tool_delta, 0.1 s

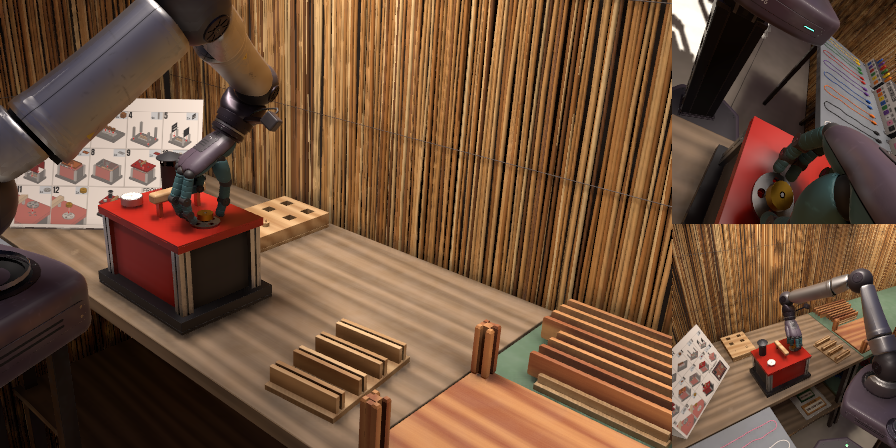R -215 469 1158, 0 100 1, -82 1 -57, 38, tips 15 20 124, 24 73 125, 6 73 125, -10 40 66, -21 39 59. Base. Camera 654, 1 39 92, 100 -2 0

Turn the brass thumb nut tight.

R498501499499501444501t500500500m500500500r500500500l501500500 B500500500
